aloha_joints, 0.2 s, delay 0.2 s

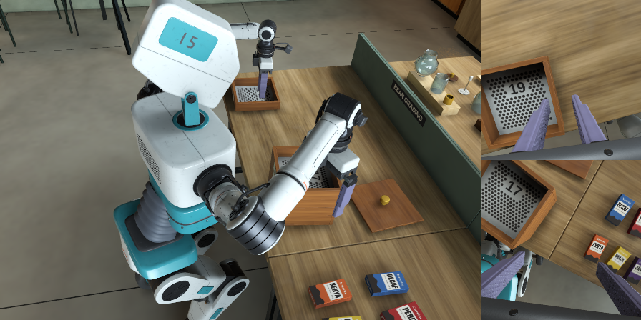R joints 24 134 11 111 -37 105 -157, 250 -363 282, 0 0 -100, 0 -100 0, 128. L joints 112 45 -99 86 105 -98 12, 504 271 113, -1 0 -100, -47 -88 1, 40. Torso joints 217. Base. Camera -277 -798 1029, 39 59 -70, 86 -51 4
[1.954, 0.791, -1.728, 1.493, 1.837, -1.713, 0.210, 0.31, 0.413, 2.332, 0.184, 1.934, -0.642, 1.830, -2.743, 1.00, 0.217, 0.000, 0.000, 0.000]

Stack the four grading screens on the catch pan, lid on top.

[1.902, 0.812, -1.744, 1.482, 1.794, -1.662, 0.224, 0.31, 0.412, 2.333, 0.185, 1.934, -0.641, 1.830, -2.743, 1.00, 0.217, 0.000, 0.000, 0.000]
